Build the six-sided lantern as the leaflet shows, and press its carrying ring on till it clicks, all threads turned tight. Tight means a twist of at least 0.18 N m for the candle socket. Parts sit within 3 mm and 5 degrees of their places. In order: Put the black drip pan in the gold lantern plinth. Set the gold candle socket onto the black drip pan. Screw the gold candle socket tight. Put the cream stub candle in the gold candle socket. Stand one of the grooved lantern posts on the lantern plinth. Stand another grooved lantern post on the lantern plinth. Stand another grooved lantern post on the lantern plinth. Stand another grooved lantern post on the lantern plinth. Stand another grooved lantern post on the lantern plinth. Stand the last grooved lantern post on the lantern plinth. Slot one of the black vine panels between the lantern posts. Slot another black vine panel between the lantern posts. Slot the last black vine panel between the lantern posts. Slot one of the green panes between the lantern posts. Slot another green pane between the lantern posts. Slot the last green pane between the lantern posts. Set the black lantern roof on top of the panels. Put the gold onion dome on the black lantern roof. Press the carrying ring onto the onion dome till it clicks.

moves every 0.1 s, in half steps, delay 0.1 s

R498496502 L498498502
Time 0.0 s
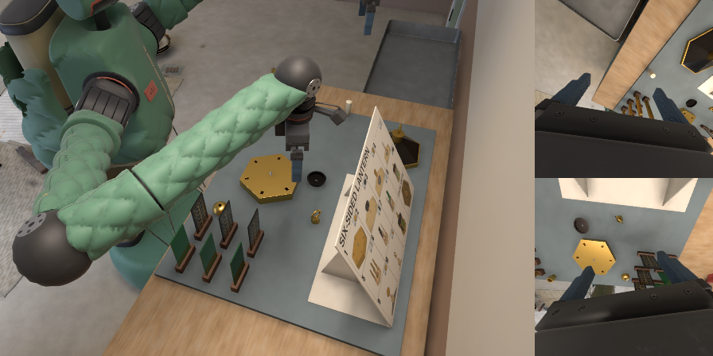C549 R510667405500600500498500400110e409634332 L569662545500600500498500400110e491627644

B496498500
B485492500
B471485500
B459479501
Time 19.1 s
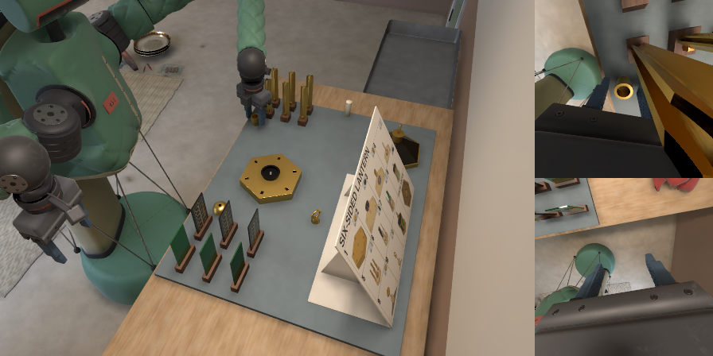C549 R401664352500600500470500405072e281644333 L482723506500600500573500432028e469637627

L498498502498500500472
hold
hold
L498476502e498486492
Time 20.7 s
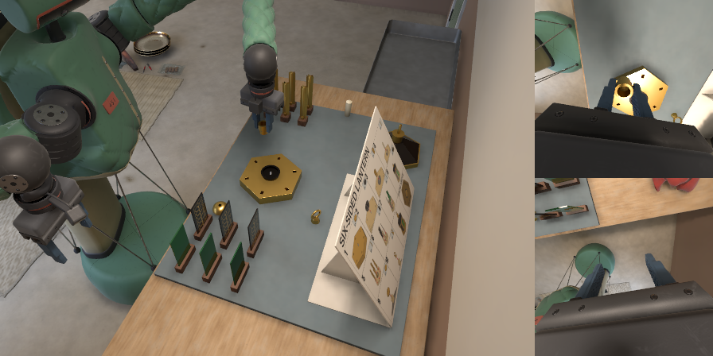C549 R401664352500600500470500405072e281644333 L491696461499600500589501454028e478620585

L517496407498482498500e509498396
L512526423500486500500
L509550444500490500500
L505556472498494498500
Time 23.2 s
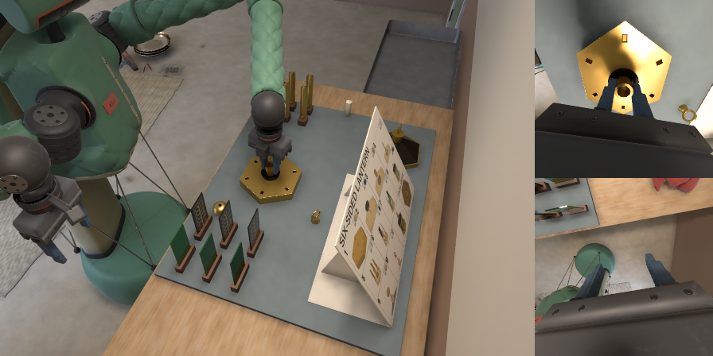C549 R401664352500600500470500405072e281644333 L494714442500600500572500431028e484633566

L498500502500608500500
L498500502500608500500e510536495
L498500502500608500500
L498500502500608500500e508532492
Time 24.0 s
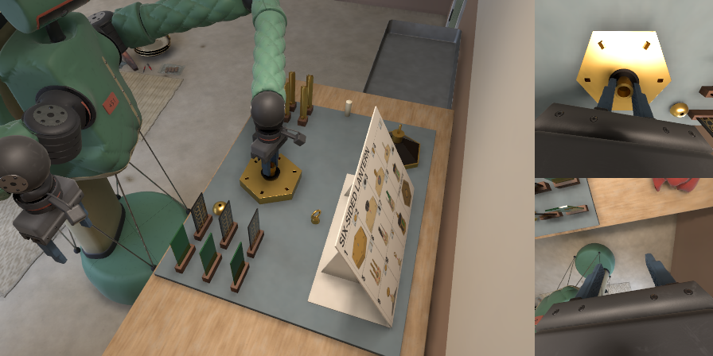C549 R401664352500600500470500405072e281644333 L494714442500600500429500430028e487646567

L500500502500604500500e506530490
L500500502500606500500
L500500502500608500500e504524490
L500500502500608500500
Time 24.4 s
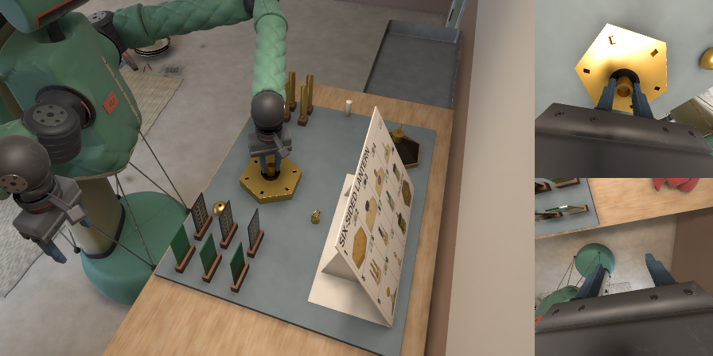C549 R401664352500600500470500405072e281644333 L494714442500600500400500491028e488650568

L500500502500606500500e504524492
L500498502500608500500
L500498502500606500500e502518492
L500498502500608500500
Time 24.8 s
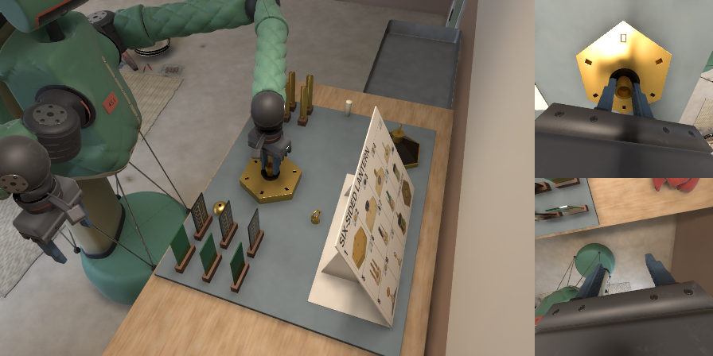C549 R401664352500600500470500405072e281644333 L494714442500600500431500572028e489654568

L500498502500608500500
L500498502500608500500e502518492
L500498502500606500500
L500498502500608500500
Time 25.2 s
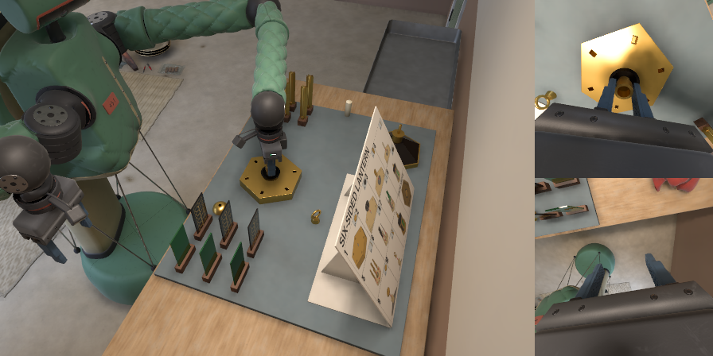C549 R401664352500600500470500405072e281644333 L494714442500600500504500600028e489658568

L500498502500606500500e502518494
L500498502500606500500
L500498502500608500500e502516494
L500498502500598500500
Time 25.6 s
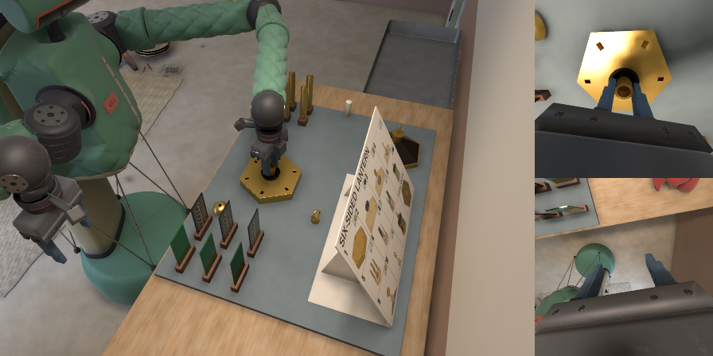C549 R401664352500600500470500405072e281643333 L494714442500600500574500567028e490661568

L500498502500562500500
hold
hold
hold
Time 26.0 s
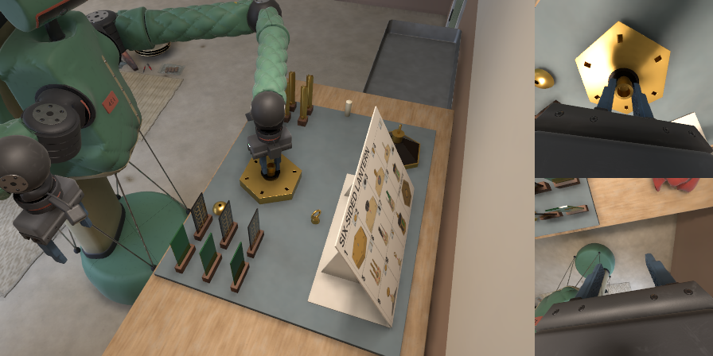C549 R401664352500600500470500405072e281643333 L494714442500600500593500536028e490662568

L500498502500500500512
hold
hold
L498498502
hold
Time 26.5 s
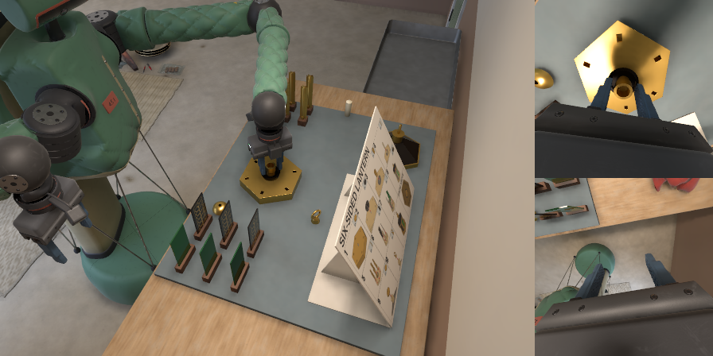C549 R401664352500600500470500405072e281643333 L494714442500600500593500536040e490662568

hold
L498496502500456500500e499492490
L498496502500412500500
L498496502500396498500
L498496502500396498500e498486492
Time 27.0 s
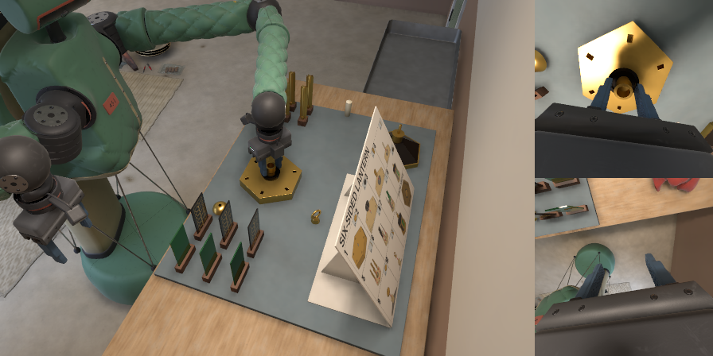C549 R401664352500600500470500405072e281644333 L494714442500600500571500570040e490660568

L498498502498392500500
L498496502498392500500
L498496502500392500500e499486490
L498496502500396500500
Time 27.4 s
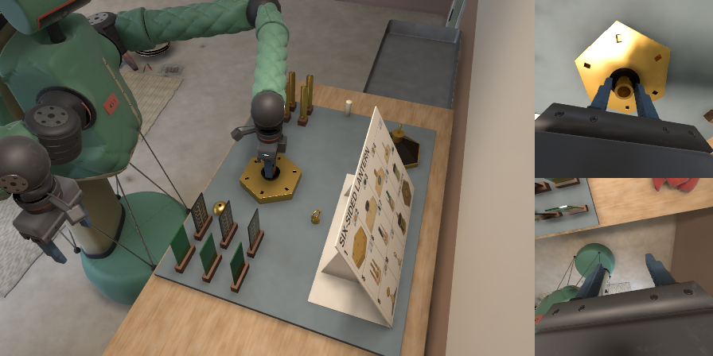C549 R401664352500600500470500405072e281644333 L494714442500600500498500600040e489657568

L498496502500396500500
L498498502500394500500e499486490
L500498502500394500500
L498496502500394500500
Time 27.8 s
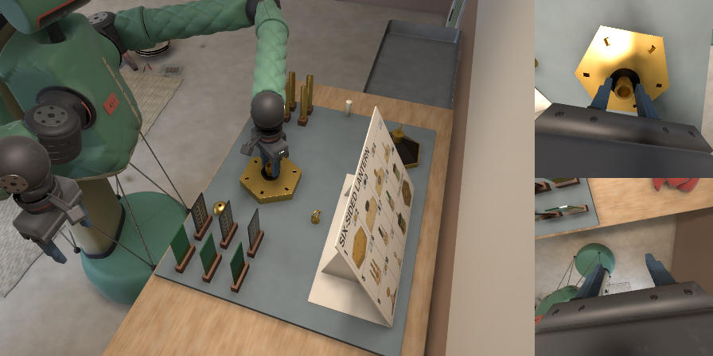C549 R401664352500600500470500405072e281644333 L494714442500600500428500569040e489653568

L498498502500394500500e499490488
L498496502500392500500
L498496502500394500500e497480490
L498498502500392500500
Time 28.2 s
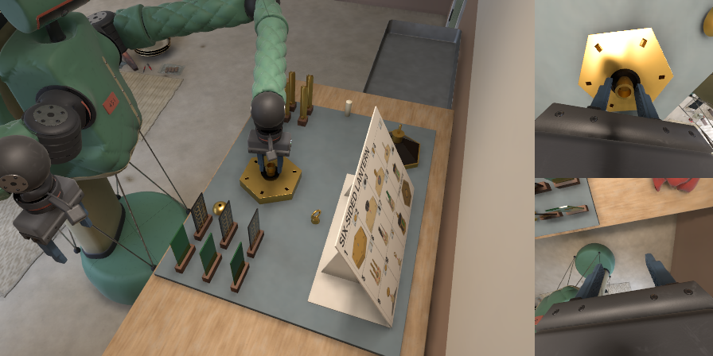C549 R401664352500600500470500405072e281644333 L494714442500600500400500496040e488649568

L498496502500396500500e497482490
L498498502500394500500
L498496502500394500500e497482488
L498496502500394500500
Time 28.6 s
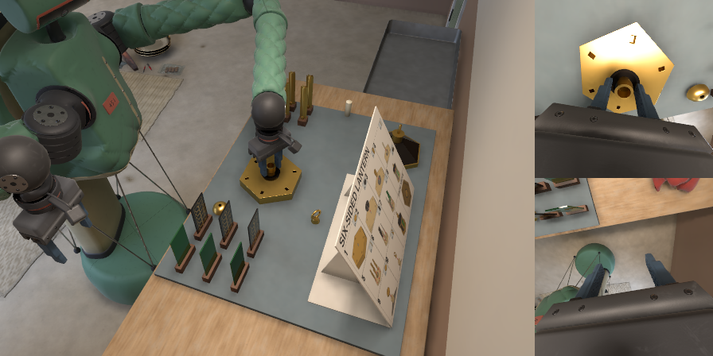C549 R401664352500600500470500405072e281644333 L494714442500600501433500426040e487645567

L498496502500392500500e495478488
L498498502500394500500
L498496502500394498500e493474488
L498498502500394500500
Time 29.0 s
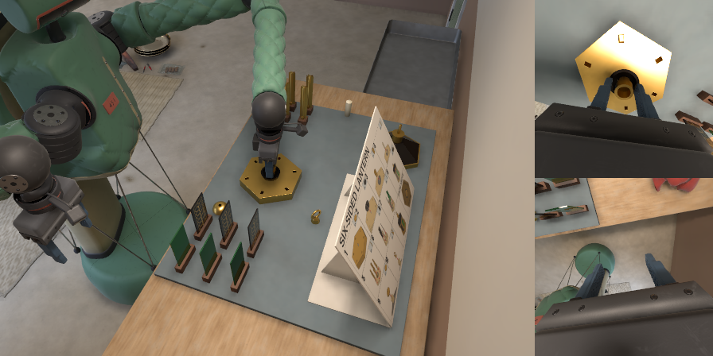C549 R401664352500600500470500405072e281644333 L494714442499600500507501400040e486639566

L498496502500396500500e493474488
L498496502500396500500
L498496502500394498500
L500496502500400498500e491472486
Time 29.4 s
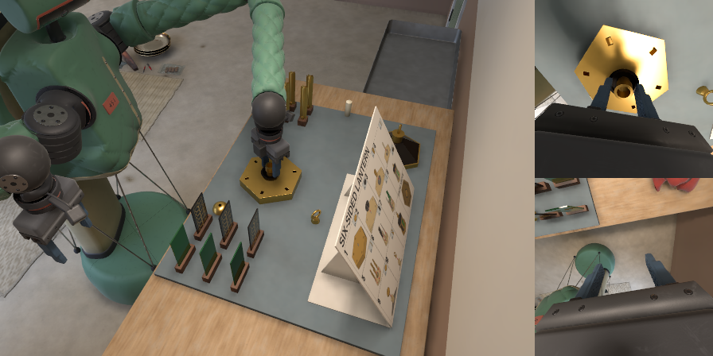C549 R401664352500600500470500405072e281644333 L494714442499600500576501435040e484632565

L498496502498438500500
L498496502498478500500
hold
L500498502500500500460
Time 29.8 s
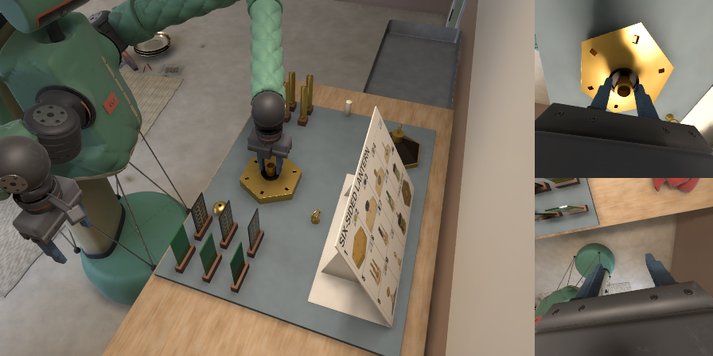C549 R401664352500600500470500405072e281644333 L494714442500600500595500467040e483629565

L498496502
hold
hold
hold
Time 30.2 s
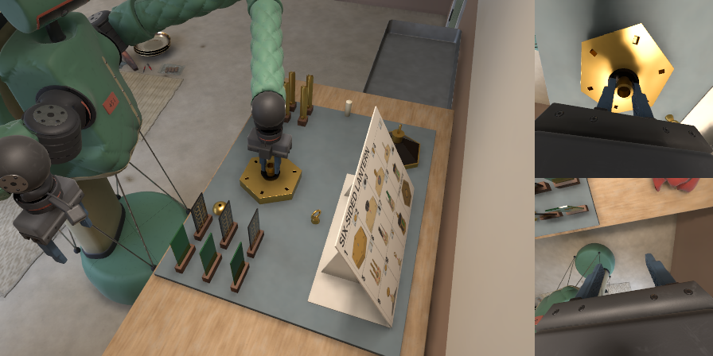C549 R401664352500600500470500405072e281644333 L494714442499600500595500467028e483629565

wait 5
L500494502500544500500
L500494502500590500500e510532495
L500494502500608500500
L500494500500606500500
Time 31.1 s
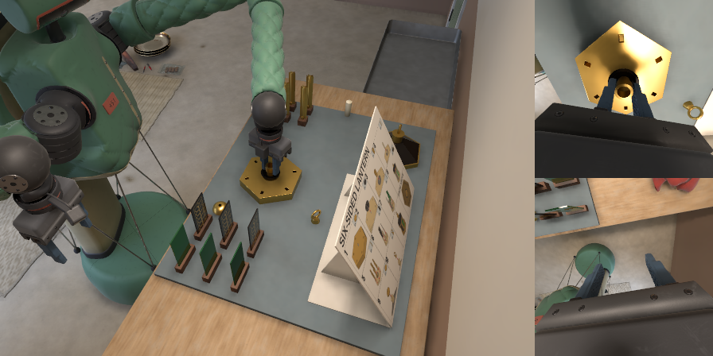C549 R401664352500600500470500405072e281644333 L494714442499600500573501431028e484632565

L500494502500606500500e510536495
L500494502500606500500
L500494502500608500500e508532494
L500494502500608500500
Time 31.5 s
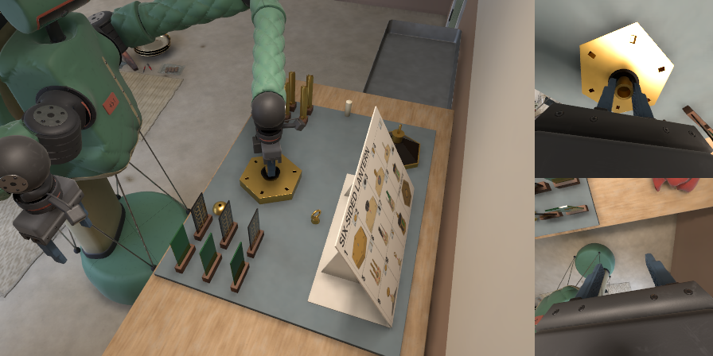C549 R401664352500600500470500405072e281644333 L494714442499600500493500400028e486641567

L500494502500608500500e508532492
L500494502500608500500e506526492
L500494502500606500500
L500494502500606500500e506530492
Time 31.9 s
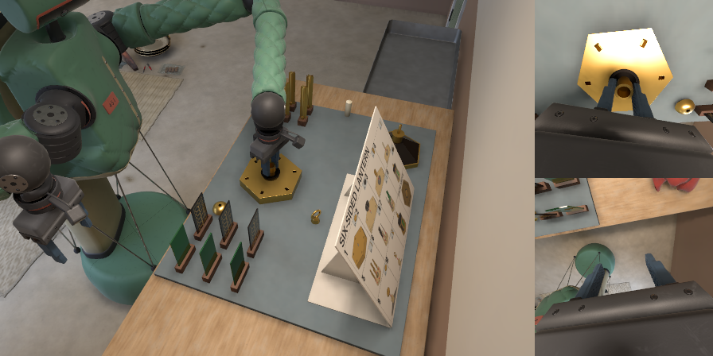C549 R401664352500600500470500405072e281644333 L494714442500600501423500436028e488646567

L500494502500608500500e504524492
L500494502500610500500
L500494502500608500500e504526490
L500494502500608500500
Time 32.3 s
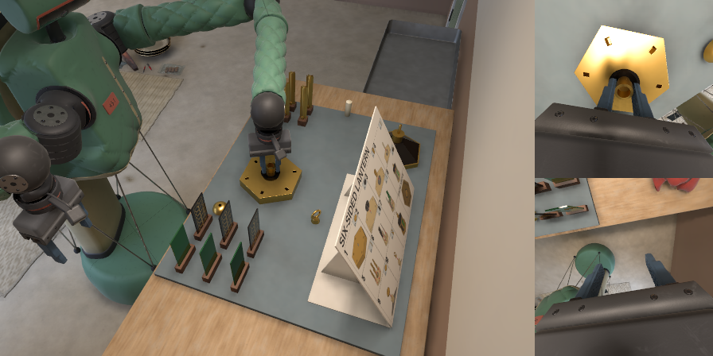C549 R401664352500600500470500405072e281644333 L494714442500600500401500510028e488651568

L500494502500606500500e503518490
L500494502500610500500
L500494502500608500500e503518490
L500494502500608500500
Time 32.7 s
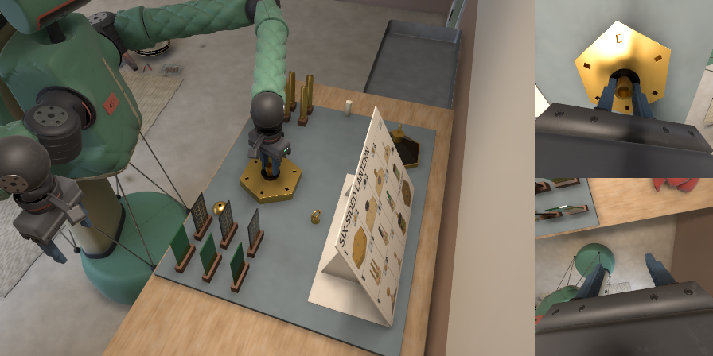C549 R401664352500600500470500405072e281644333 L494715442501600500439500579028e489655568

L500494502500606500500
L500494502500606500500e503516490
L500494502500606500500
L500494502500608500500e503516490
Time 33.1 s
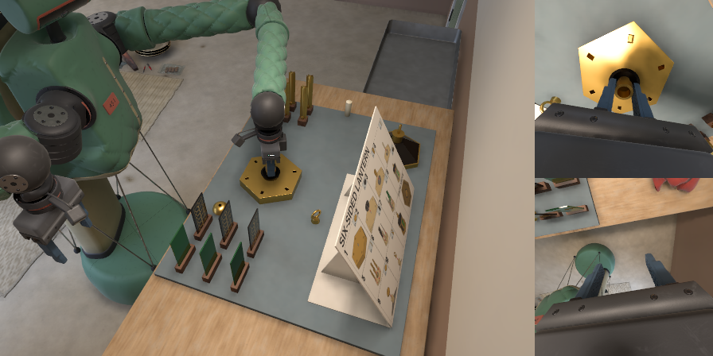C549 R401664352500600500470500405072e281644333 L494715442500600499513500599028e489659568

L500494502500606500500
L500494502500606500500e501510486
L500494502500608500500
L500492500500600500500
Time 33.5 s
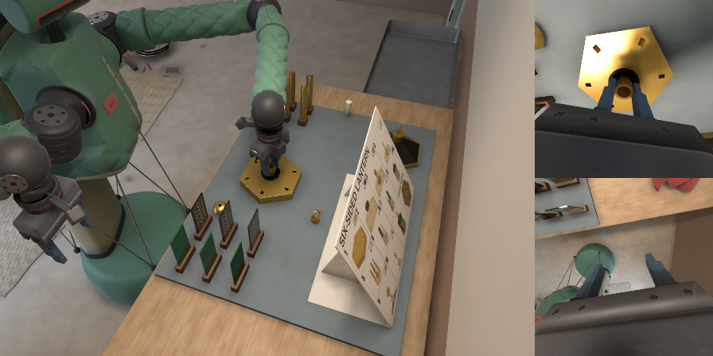C549 R401664352500600500470500405072e281645333 L494715442500600499579501561028e490661568

L500492502500564500500
L500492502500524500500
hold
hold
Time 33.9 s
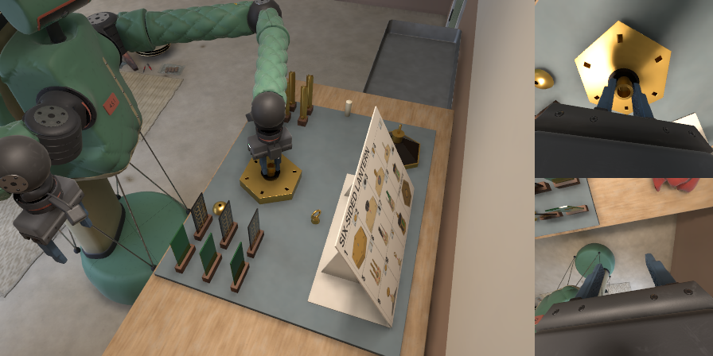C549 R401664352500600500470500405072e281644333 L494715442500600500593501536028e490663568

L500492500500500500512
hold
hold
L498496502
L496498502500476500500e500496494
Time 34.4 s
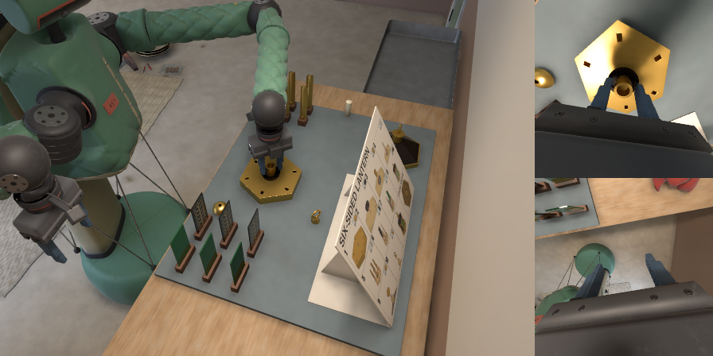C549 R401664352500600500470500405072e281644333 L495714441500600500593501536040e490663568

L498498502500434498500
L498496502500406498500e499486490
L498498502500396500500
L498496502500394500500
